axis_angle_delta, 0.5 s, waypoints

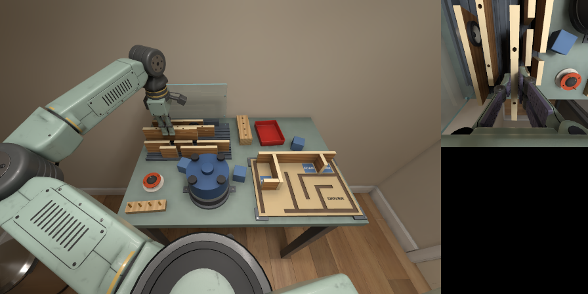R 739 55 102, 0 0 -100, -97 23 0, 11. Base. Head -14 49. Camera 232 -18 542, 64 -16 -75, -24 -97 0

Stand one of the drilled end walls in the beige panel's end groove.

position: -2.8 -3.0 10.1; rotation: 0.01 0.02 -1.00 18.6; gripper: 0.0
base: 0.0 0.0 0.0
head: 0.1 0.0
